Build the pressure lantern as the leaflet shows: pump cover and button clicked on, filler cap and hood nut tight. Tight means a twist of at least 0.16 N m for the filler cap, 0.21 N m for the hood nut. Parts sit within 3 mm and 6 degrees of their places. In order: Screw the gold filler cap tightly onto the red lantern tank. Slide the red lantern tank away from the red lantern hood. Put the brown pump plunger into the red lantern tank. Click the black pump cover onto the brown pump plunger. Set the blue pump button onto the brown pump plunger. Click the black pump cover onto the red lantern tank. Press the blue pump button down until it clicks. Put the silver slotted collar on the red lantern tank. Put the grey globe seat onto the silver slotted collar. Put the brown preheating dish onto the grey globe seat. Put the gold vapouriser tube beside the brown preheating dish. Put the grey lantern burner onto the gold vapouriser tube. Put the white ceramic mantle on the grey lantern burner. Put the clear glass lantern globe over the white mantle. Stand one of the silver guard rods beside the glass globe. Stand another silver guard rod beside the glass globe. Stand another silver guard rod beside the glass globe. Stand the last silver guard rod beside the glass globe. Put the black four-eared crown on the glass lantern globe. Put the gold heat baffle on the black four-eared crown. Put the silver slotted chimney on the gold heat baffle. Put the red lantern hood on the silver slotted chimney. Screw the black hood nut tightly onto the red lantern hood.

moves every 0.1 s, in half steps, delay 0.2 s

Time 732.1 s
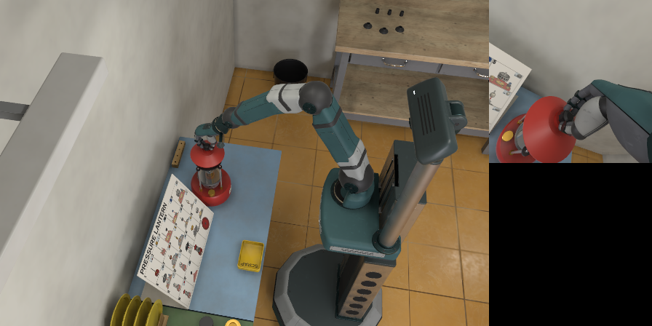C555 R460861524500600500410500544021t513528624i522564625m504564625e549752484

hold
hold
hold
hold
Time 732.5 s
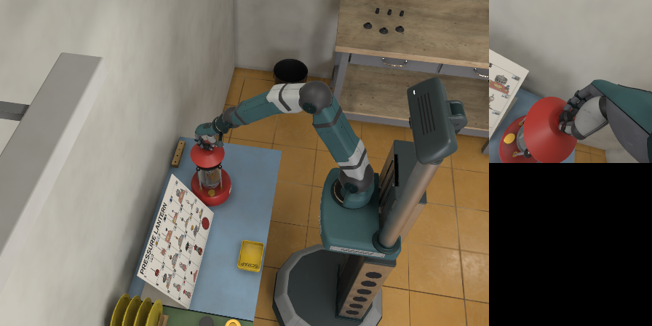C555 R460861524499600497412500548021t513528624i522564625m504564624e549752485

Rt511530488i498482493
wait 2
R499498503498502501500
R501498502499504503500
R501496502497506504500
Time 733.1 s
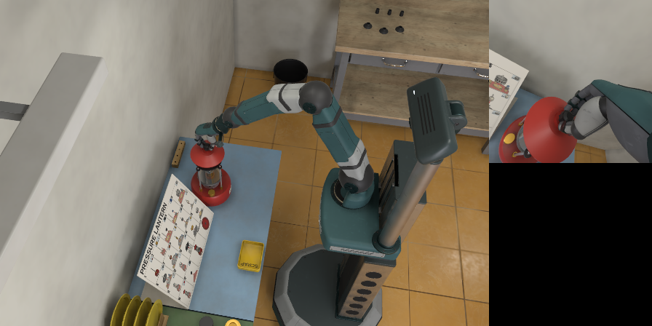C555 R460861524499600497412500548021t514528624i521564625m504564624e549752485

R501496502495510503500
R500498504493512504500
R502498504494512505500
R502496504494512505500
